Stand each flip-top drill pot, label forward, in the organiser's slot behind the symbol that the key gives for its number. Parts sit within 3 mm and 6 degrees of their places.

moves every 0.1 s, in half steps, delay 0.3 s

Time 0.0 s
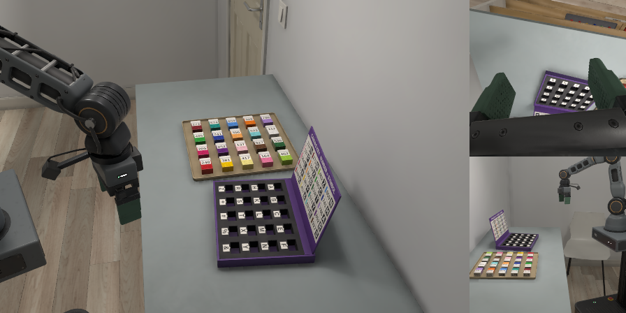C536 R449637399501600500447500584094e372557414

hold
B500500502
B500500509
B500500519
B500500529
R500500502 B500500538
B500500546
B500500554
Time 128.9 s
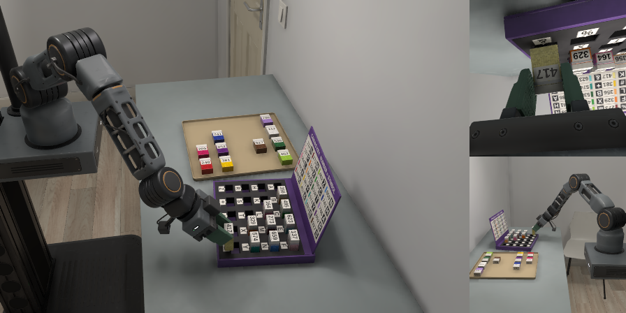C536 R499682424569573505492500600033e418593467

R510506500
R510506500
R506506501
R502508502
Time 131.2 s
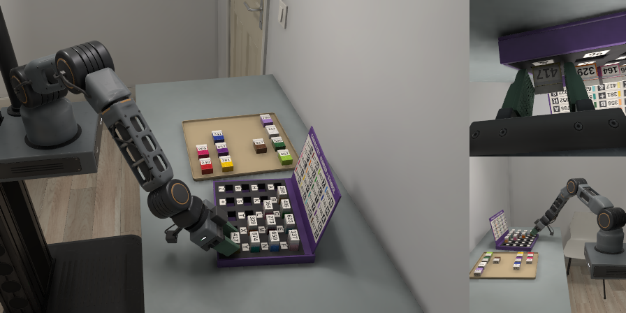C536 R503690424569572505492500600044e421600465

R488488501
R478478505
R472474512
R472476524500498500500
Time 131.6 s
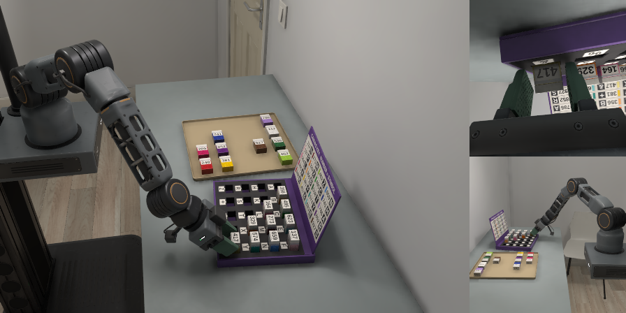C536 R502689424569572505492500600043e421599465

R480480541502498502500
R488484562503496504500
R492488581503496504500
R493488595505496505500
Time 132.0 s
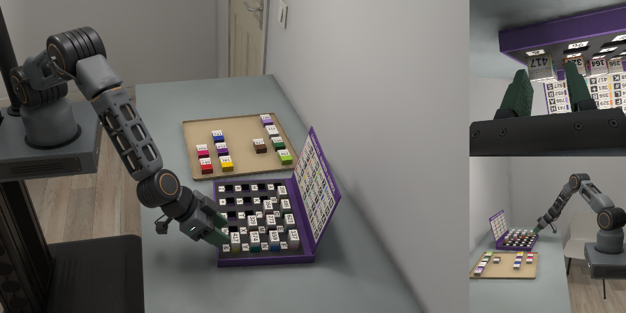C536 R497684427569572506492500600043e418593467

R495488603505494505522
R498488609506492507500
R503492610506492507500
R505492609506492509500
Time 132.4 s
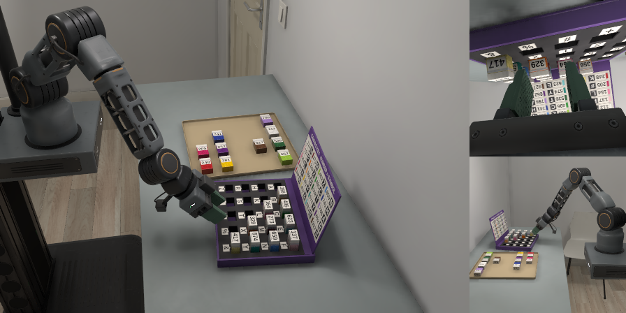C536 R495681445566574510489497599043e417584475

R506494609506492511500
R510494606506492511500
R512496608504492511500
R514496607504492511500
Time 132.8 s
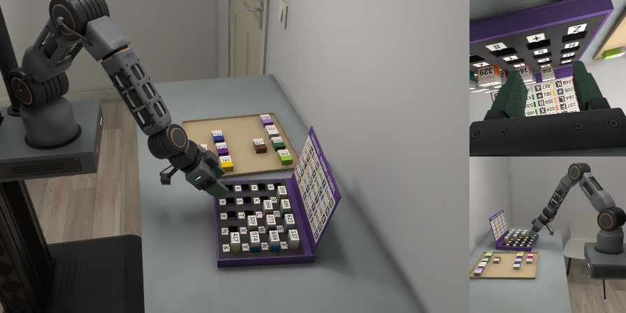C536 R495680468561577516484492598064e417578486

R518498607502492512500
R522500604502494512500
R524500605501494514500
R526502605499494515500
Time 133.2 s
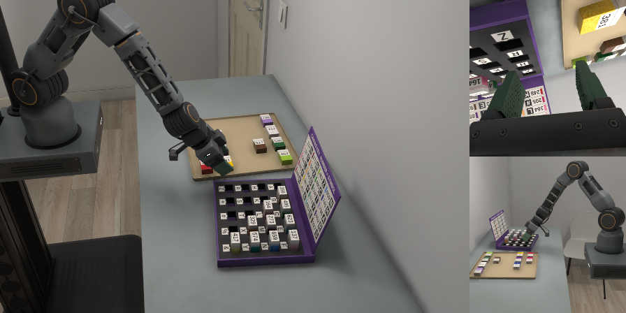C536 R498679491554582522480488597065e418575496

R530504604499494513500
R534506603497496513500
R536506603494498511500
R540506602492498510500
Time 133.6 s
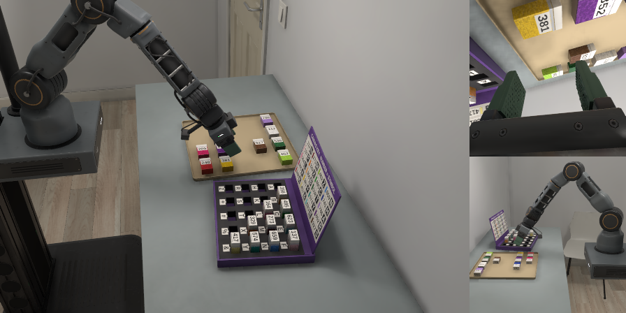C536 R503679513544587523477486596065e422575506

R544508601489500508500
R548510600489502504500
R550510600490502500500
R553510599491502496500
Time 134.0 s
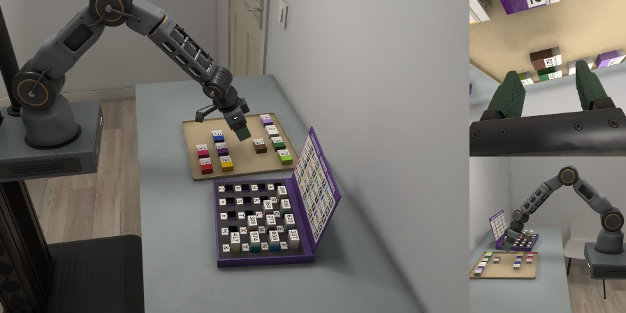C536 R511680535537591520475489596065e427580517

R555512597492504493500
R554514591495504495500
R550514582497502495500
R545514566
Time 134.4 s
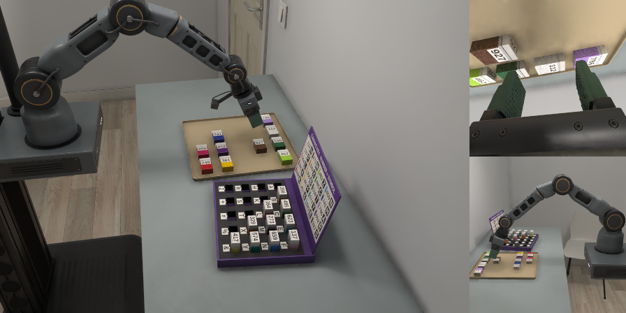C536 R522683556537592512477497597065e433590529

R533516548499500496500
R523520530
R512520516
R506514507500500498500
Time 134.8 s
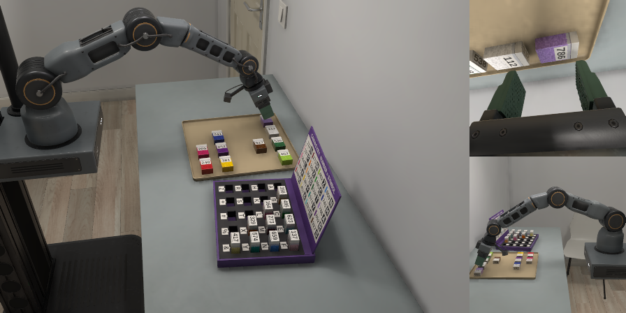C536 R531686572540591509478500598065e439605539

R502506502
hold
hold
hold
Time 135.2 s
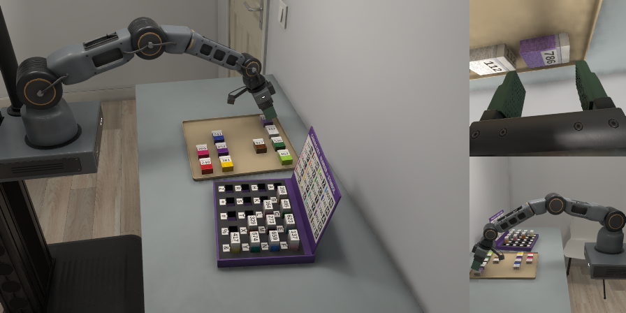C536 R534689575541591509478501598065e440612542

hold
R496518501502502500500
R494534501502502498500
R496538501502502498500
R498530500500502498487
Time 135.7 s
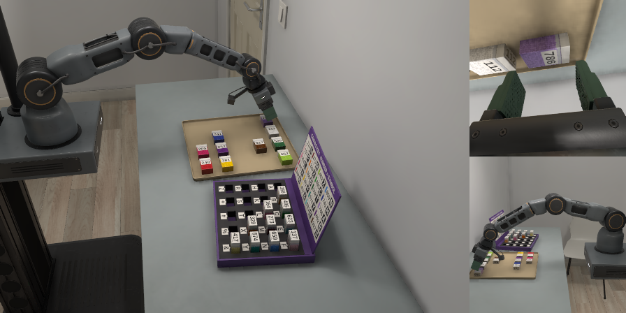C536 R534689575542591509478500598065e440612542

R500518500500500500500
R500510500
hold
hold
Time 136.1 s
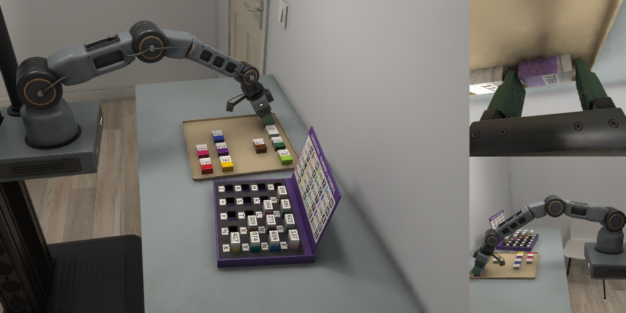C536 R533697576543590509480500598065e441615542

hold
hold
R500498500500500500496
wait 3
R500494500
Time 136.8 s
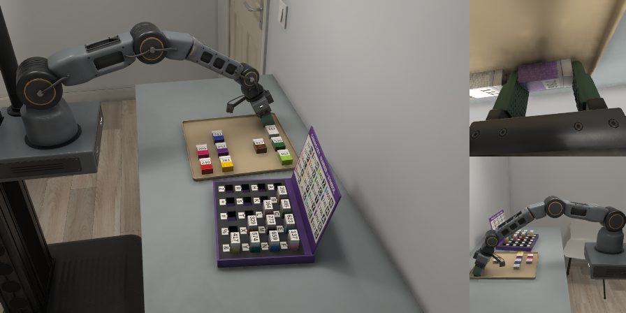C536 R533697575542590509479500598056e441616542

R498486498
R492470493
R485456485
R467454470
R450468455
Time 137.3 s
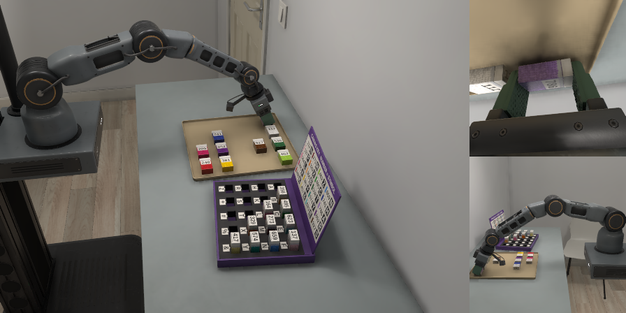C536 R533695575542590509479500598056e441615542

R438496446
R437526444498500502500
R447544454
R464546467
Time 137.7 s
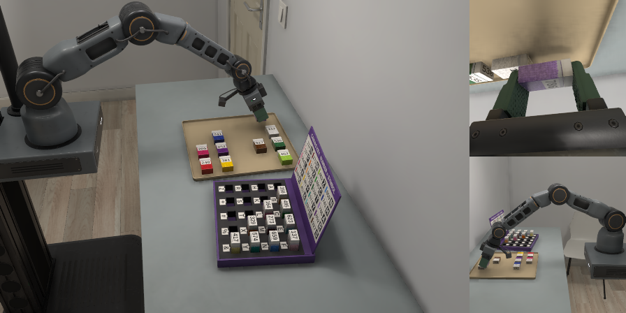C536 R525687568543590509479500598056e437601539

R480534482
R492518493500500502510
R500506500
hold
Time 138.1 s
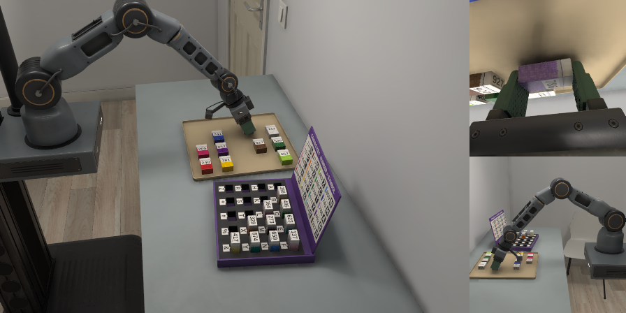C536 R515696559542590509479500598056e435594535

hold
hold
hold
R500498500
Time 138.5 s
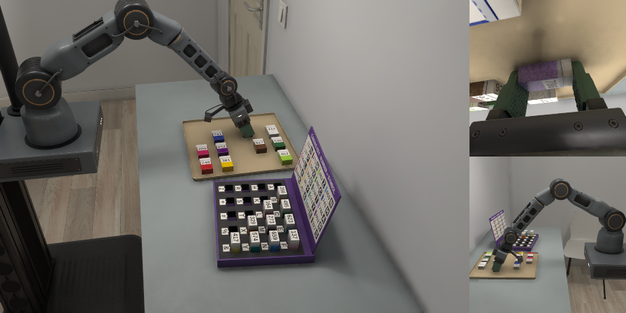C536 R515697559541591509479500598060e435595535

R500494500
R500488500
R500476500498498500500
R498466500495494503500
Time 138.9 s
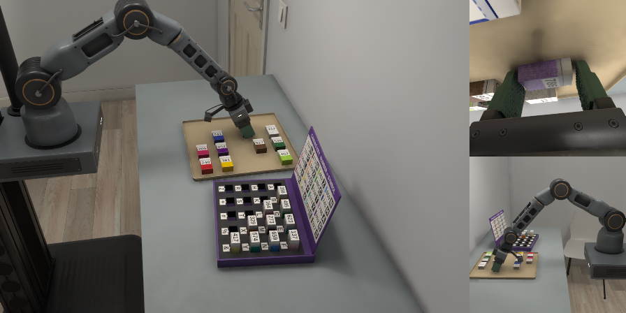C536 R515697559541591509479500598066e435595535

R498468498489486506500
R498480498484480512478
R498492498479476515500
R498498500475472516500
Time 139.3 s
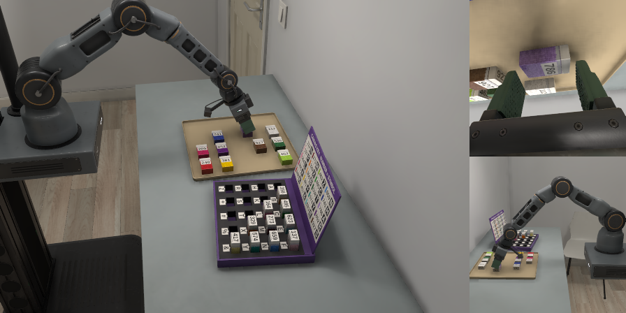C536 R515692559540591508476502597066e434592535

R496502501475472516500
R496502503477472517500
R496500503477472517500
R498498502475472516500
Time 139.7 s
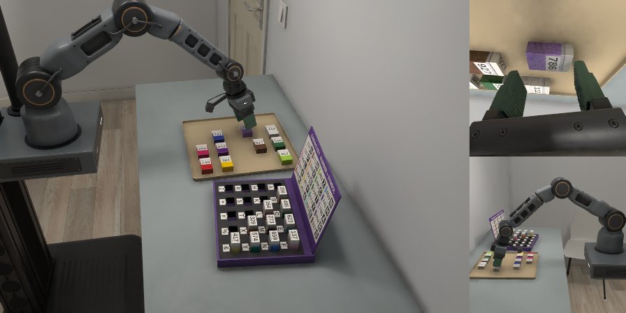C536 R514690559530595499458514590057e434593536

R498500502475472516500
R499500504477472515500
R496500503477472515500
R496498503475472516500
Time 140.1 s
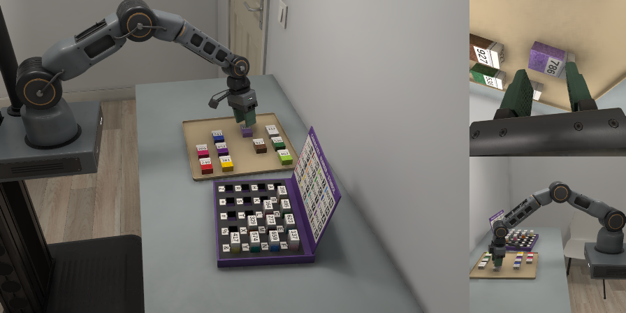C536 R513690559520597487439523576044e436598539

R498498502475472517500
R498500502477472517500
R498500502477472515500
R498498502477472515500
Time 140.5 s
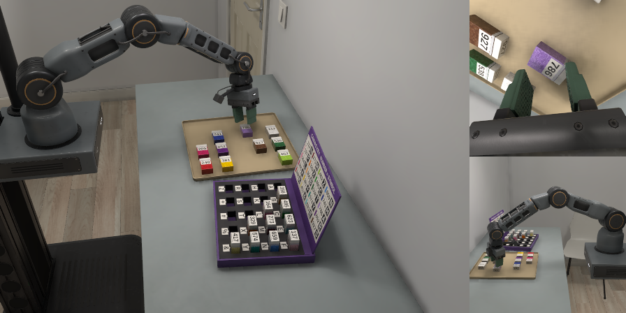C536 R513690560513595473422527557044e437604542

R499498504475472516500
R500498502475472516500
R500498502475472516500
R500498502477472515500
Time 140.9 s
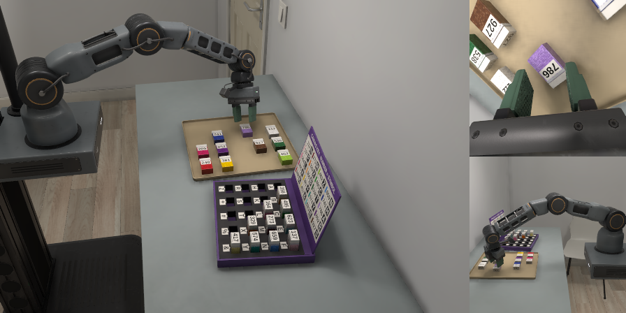C536 R513689561509591459410525535044e438611546

R500498502477472515500
R500496502477472515500
R500496502475472516500
R500496502475472516500
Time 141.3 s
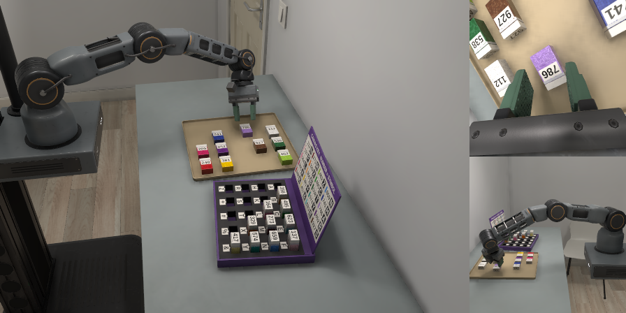C536 R513689561509583445402518512044e438619550

R500498500479474515500
R500498500482478512500
R502498500488486509500
R502500500493492506500
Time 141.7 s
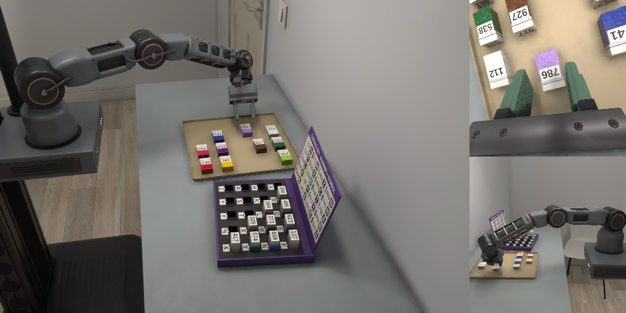C536 R513688562513573433401507489044e438625553

hold
hold
hold
R500516500
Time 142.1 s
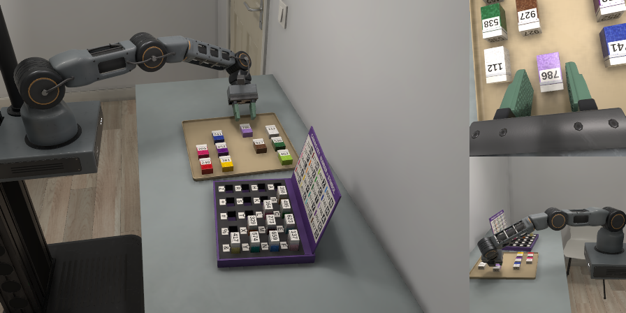C536 R513688561515568429402500479044e437628555

R500532498500500498500
R500538498
R500530500500500500486
R500518500
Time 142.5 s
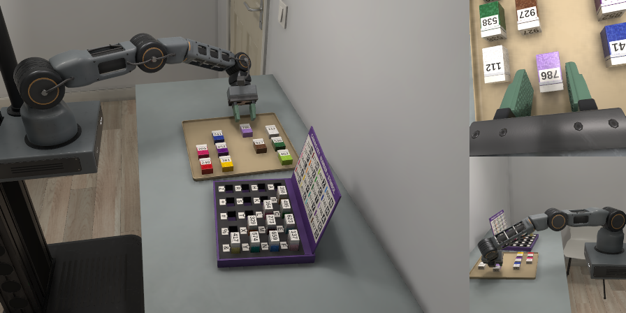C536 R513690561515568429402500479044e437628555

R500510500
hold
hold
hold
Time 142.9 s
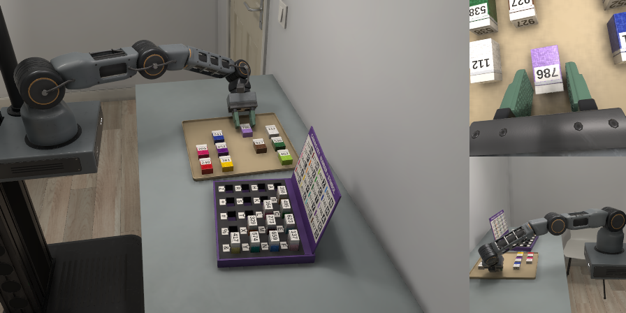C536 R513695561515568429402500479044e437634555

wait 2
R500494500
R500488500502502498500
R500474498507508494500
R499466496512512489500
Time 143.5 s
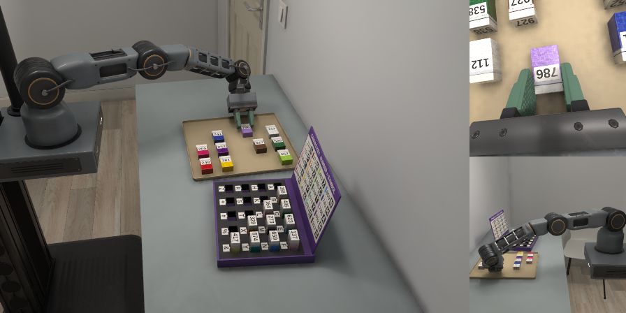C536 R513696561515568429402500479033e437634555

R496468491519518486500
R494478483523522483500
R492488471525524483500
R490494461526524480500
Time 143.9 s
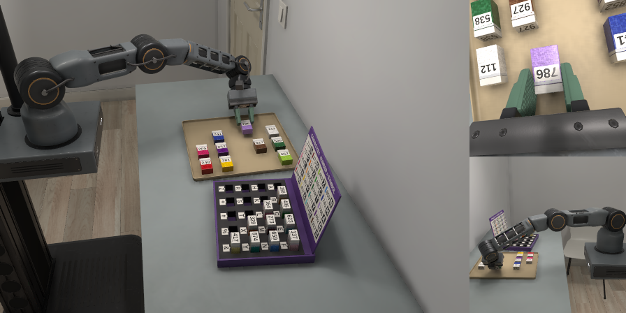C536 R513691561515571431401505484033e437627554

R489496449526524480500
R490494441526526480500
R492494434525526481500
R494492432525524481500
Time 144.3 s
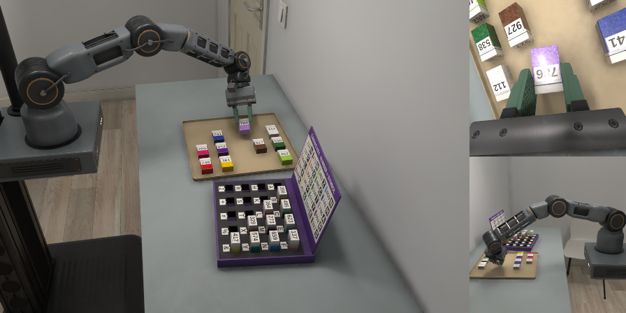C536 R511688555515580442402520503033e437611549

R495492429525524481500
R499492429526524480500
R504492430526524480500
R506492429526524480500
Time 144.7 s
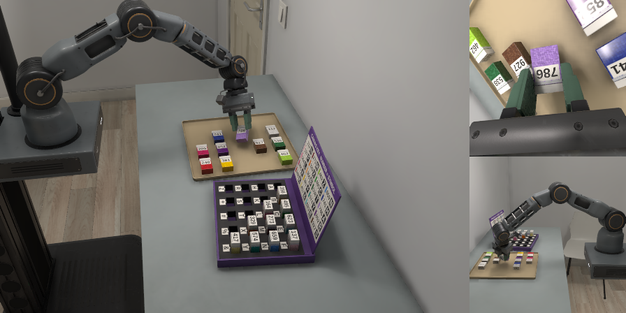C536 R510687542518588455408531525033e435597539

R508492429525524481500
R510492429525524481500
R514492430525524481500
R516490431526524480500
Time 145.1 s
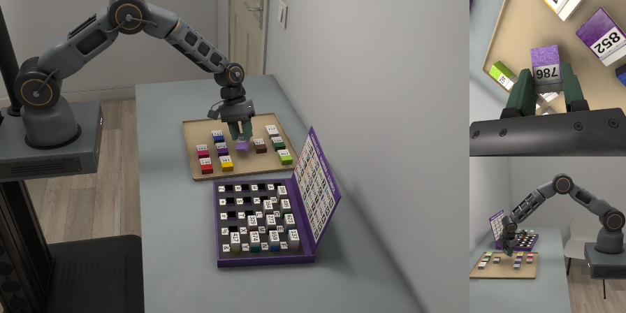C536 R510686527524592469420537547033e433589528

R520490430526524480500
R522490430525524481500
R526492429525524481500
R528490431525524481500
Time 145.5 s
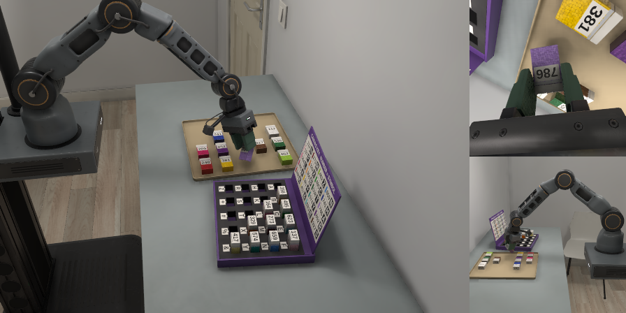C536 R513684512533593482435536567033e431585517

R530490430525524481500
R531490434526524480500
R530492440526524478500
R528492449526524478500
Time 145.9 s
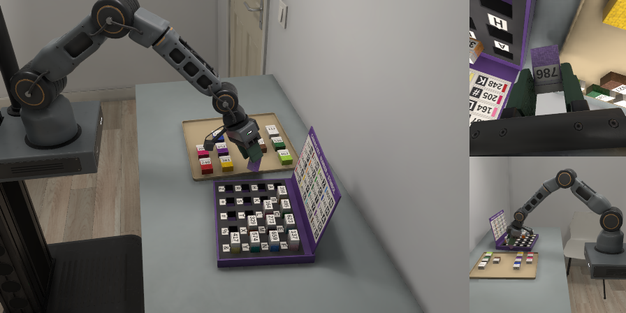C536 R518682498543590492453530583033e431585508

R527496462525524481500
R526500470525524481500
R525510483525522483500
R523512491521520483500
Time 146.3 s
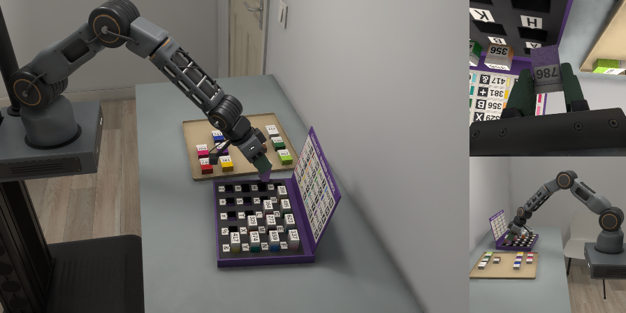C536 R524680485555583500472519594033e432587500

R516510497514514489500
R508506498507506494500
R504502499504502497500
hold
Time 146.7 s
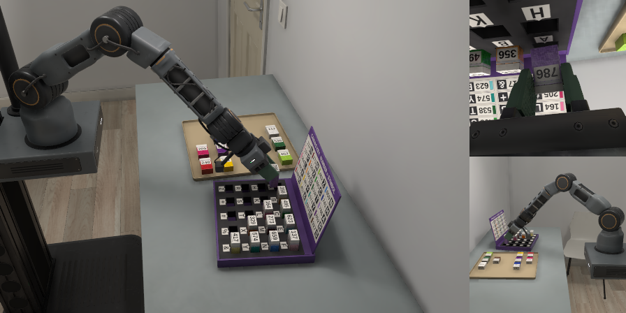C536 R530682481566575504489505599033e433591496

hold
hold
hold
hold
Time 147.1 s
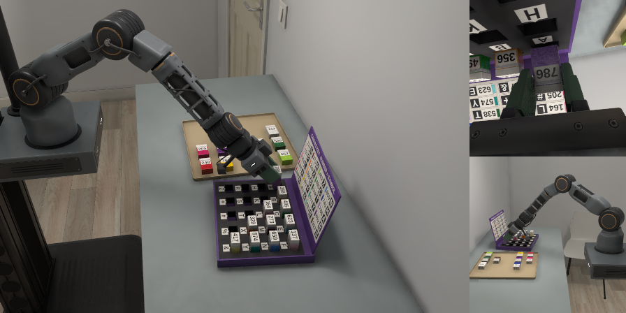C536 R531682480568573504492501600033e434592496

hold
R502500502
R506502501
R511506502502500500500
R508506500
R506506501502500498500
R502508500
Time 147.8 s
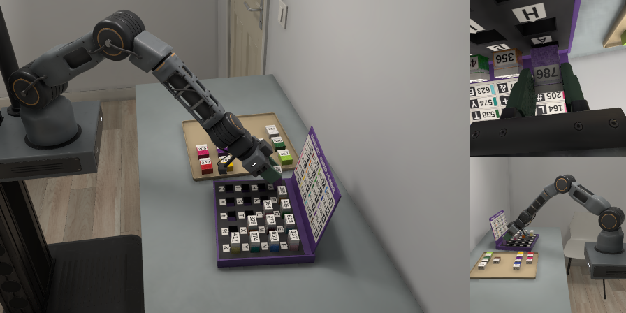C536 R532683480568573504492501600033e434593496

R500512500
R500512500
R500510500
R500510500
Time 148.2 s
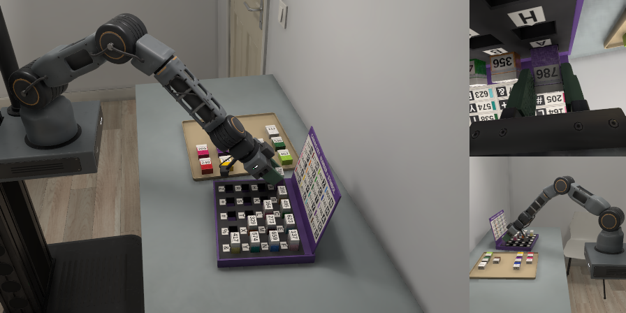C536 R533685481569572505492500600033e436595495

R500512500
R500512500
R500512500
R500512500
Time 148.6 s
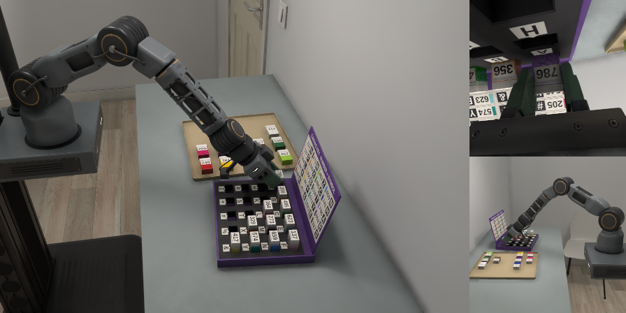C536 R533687481569572505492500600033e436596495

hold
hold
hold
R500500500500500500510
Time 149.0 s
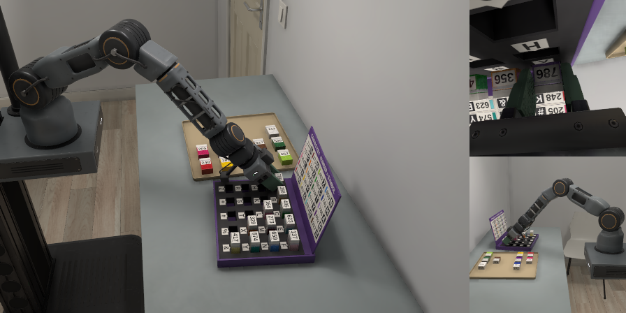C536 R533690481569572505492500600033e437598495

hold
hold
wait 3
R498500500
R496496499500498502500
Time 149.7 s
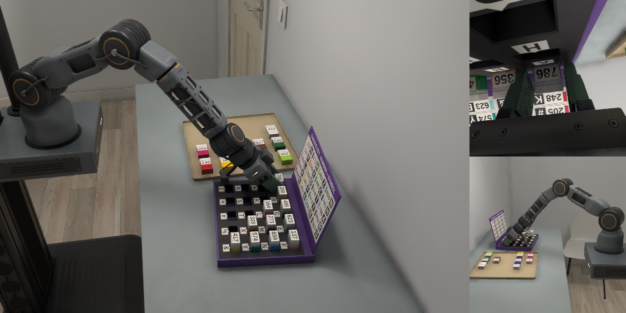C536 R533690481569572505492500600043e437598495

R487490499496496503500
R473478497491492506500
R459470500486486511500
R451464502479480517500
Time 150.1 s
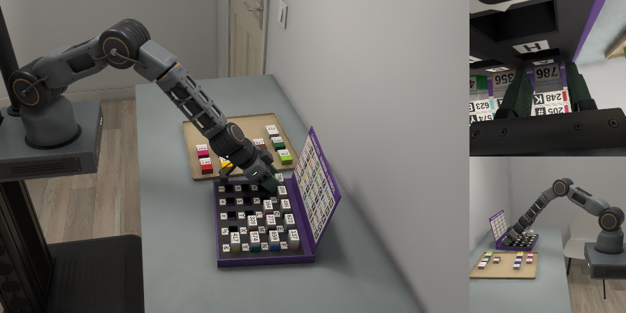C536 R532689480568573506491500600043e437598495

R448468505475478519500
R453478510474476520500
R461492516474476520500
R466500521474476520500
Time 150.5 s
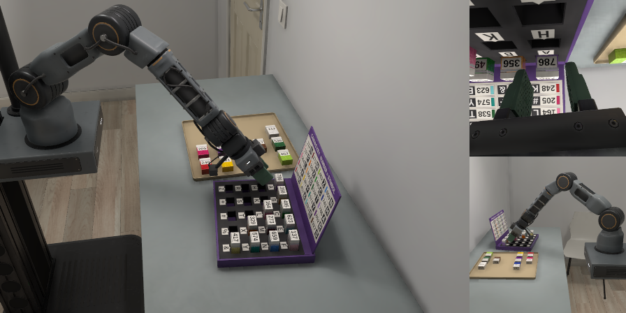C536 R524683480561579504480511597043e432590496

R466504525475476519500
R466504525474474520500
R465506528474474522500
R465506528474476522500
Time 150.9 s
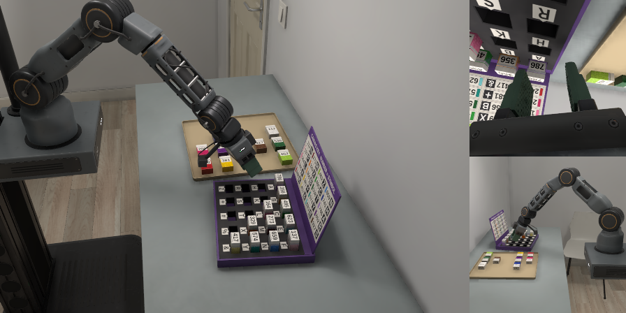C536 R515681484549587497461525589043e428583499

R465504528474476520500
R465504528474476520500
R463504528474476520500
R465504526474474520500
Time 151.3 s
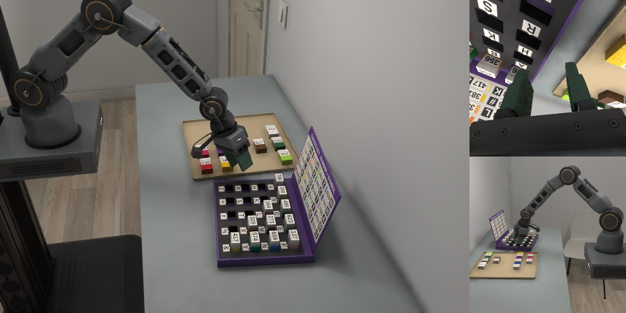C536 R508682490538592488442533575043e427581504

R465504526474474520500
R465504528474476520500
R465502528475476519500
R465502528475476519500
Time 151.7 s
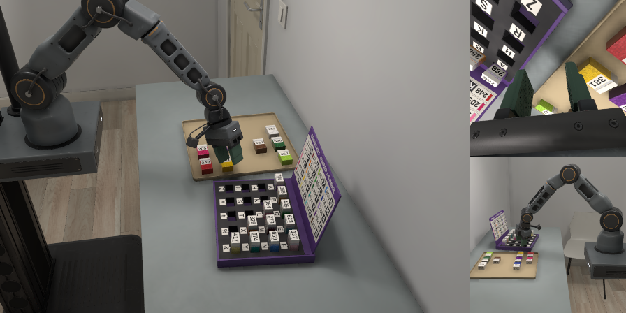C536 R500683495528593476425537555043e426579510

R466502525474476520500
R467504527474476520500
R467504527474476520500
R466502525474476522500
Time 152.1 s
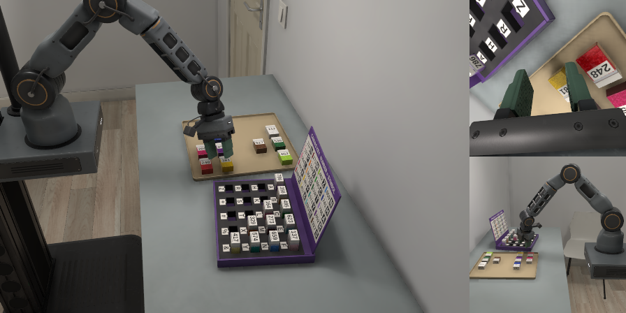C536 R493683501520591463412534534043e425578516

R468502525476476521500
R472500522475476519500
R477502517474476520500
R482504512474476520500
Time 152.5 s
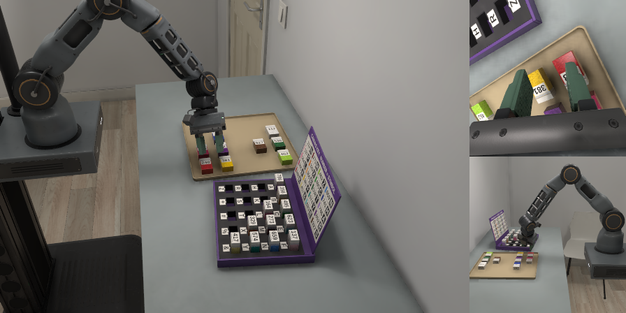C536 R486684507515584449404525512043e424578522

R488508509475476519500
R491512506477478517500
R496516503481482514500
R498514500488488509500
